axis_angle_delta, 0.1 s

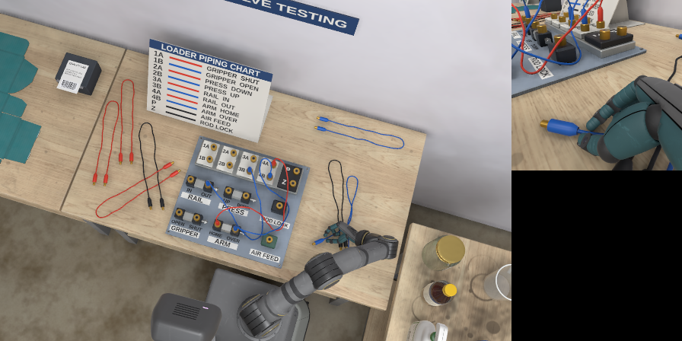R 379 -144 2, -43 58 -69, 81 59 0, 0, tips 13 31 103, 13 50 105, 6 37 58. Base. Camera -39 16 1957, 28 7 -96, 29 -96 2

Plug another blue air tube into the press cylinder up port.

position: 0.0 0.1 -0.1; gripper: 0.3; thumb: -0.1 -0.2 0.1; index: -0.1 0.2 0.1; middle: 0.0 0.0 0.2
